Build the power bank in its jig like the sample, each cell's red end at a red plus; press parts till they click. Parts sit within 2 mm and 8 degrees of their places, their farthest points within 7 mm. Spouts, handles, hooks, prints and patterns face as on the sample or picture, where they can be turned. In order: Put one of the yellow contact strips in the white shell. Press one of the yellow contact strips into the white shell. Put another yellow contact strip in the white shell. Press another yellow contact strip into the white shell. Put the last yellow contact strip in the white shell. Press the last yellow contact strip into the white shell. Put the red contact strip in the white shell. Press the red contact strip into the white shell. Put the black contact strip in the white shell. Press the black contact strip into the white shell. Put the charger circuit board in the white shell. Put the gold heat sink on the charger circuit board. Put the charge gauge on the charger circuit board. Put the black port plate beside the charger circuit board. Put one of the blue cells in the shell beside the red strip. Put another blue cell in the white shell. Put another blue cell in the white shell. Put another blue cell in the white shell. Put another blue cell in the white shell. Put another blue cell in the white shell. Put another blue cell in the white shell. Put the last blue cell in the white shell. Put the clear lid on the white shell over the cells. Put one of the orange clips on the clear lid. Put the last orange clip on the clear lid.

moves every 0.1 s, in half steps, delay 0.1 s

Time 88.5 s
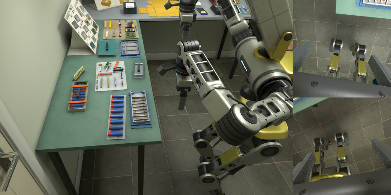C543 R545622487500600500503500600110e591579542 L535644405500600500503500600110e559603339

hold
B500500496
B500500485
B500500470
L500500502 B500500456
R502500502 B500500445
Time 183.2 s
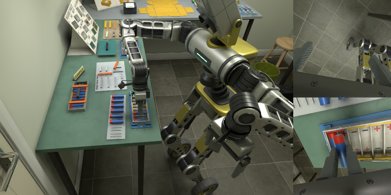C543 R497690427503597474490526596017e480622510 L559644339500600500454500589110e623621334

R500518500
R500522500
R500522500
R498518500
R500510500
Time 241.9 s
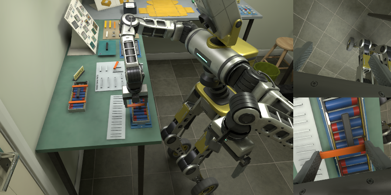C543 R493687435503598519599495511085e482611496 L559644339500600500454500589110e623621334

R520514470e506512468
Re501506494
hold
hold
hold
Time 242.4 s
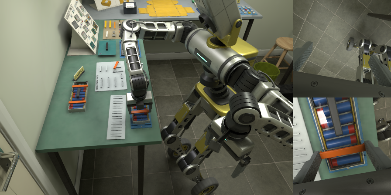C543 R496690430503598519599495510085e483614487 L559644339500600500454500589110e623621334

hold
R500506502
R500512502500498500500
R500512502
R500508500
R502504500
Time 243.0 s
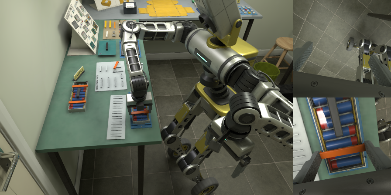C543 R496692430503598519599495511085e483615487 L559644339500600500454500589110e623621334

R504502500
R504504500499500506500
R502504500499500510500
R500502498
R500502498498500502500
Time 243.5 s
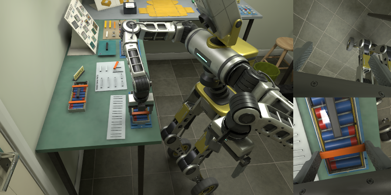C543 R497693430498598519599499511085e483614486 L559644339500600500454500589110e623621334

R500504498488500501500
R500504500476500497500
R498506500474500497500
R498510502480500498500
R500508502488500499500
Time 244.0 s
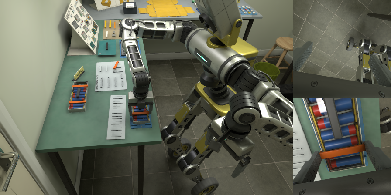C543 R497693430500600503599500511085e481615493 L559644339500600500454500589110e623621334

R500504500496500500500
hold
hold
R500510502
R500516502
R500522502
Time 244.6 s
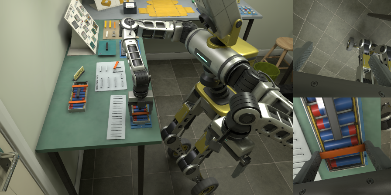C543 R497694430500600500599500511085e481615496 L559644339500600500454500589110e623621334

R500524502
R500516502
R500508502
R500500502
R500496502
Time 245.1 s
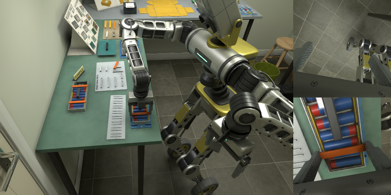C543 R497694430500600500599500511085e481616496 L559644339500600500454500589110e623621334

hold
hold
hold
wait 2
R500498500
R500500500500500500510
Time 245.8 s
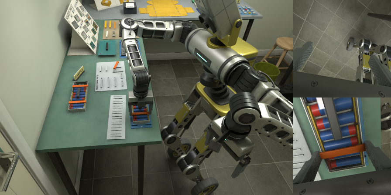C543 R497694430500600500599500511085e481615496 L559644339500600500454500589110e623621334

R500502500500500500507
hold
hold
R500500500
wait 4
R500492500
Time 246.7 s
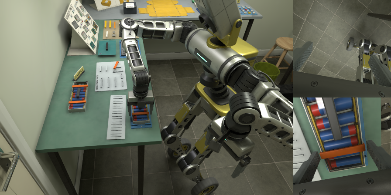C543 R497694430500600500599500511092e481616496 L559644339500600500454500589110e623621334

R500482502
R497464508500504500500
R491450521500512498508e503466529
R477464558500528496500
R463486594501546492500
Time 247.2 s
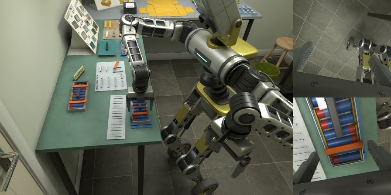C543 R495685434501600500600499505100e481610505 L559644339500600500454500589110e623621334

R456498612501556490500
R456500614501556492500
R458500614503556492500
R456502614505556491500e538508607
R456502612505556491500e544508600
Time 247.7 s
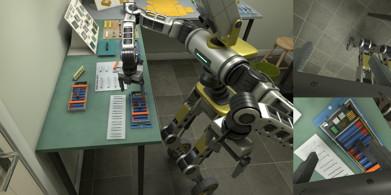C543 R484685464509600498588492454100e488612538 L559644339500600500454500589110e623621334

R454500611505556491500e548514588
R456502614507554491500e549516576
R456502614509554491500
R456500612509554491500
R456500612509554489500
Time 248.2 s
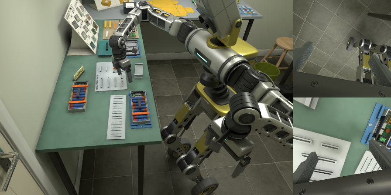C543 R472685495517599497552489415100e501617559 L559644339500600500454500589110e623621334

R454500611511554489500
R454500611513554491500
R456506612513552491500
R459510608511550491500
R465514589511540493500e498498498
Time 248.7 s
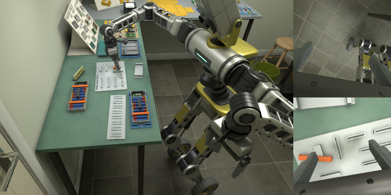C543 R461685523524597496507494400100e508620564 L559644339500600500454500589110e623621334

R472516563509526495500
R484510532504512498500
hold
R498500500502500500500
hold
